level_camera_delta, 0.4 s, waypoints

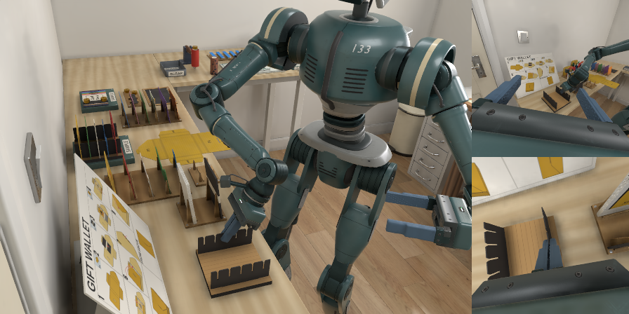R 7 717 781, -50 85 -16, -32 0 95, 1. L 304 458 579, -95 7 32, 33 19 93, 110. Base. Camera 773, 2 53 85, 100 -5 0

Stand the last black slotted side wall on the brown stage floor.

R500501500500500500512 L500500500 B500500500
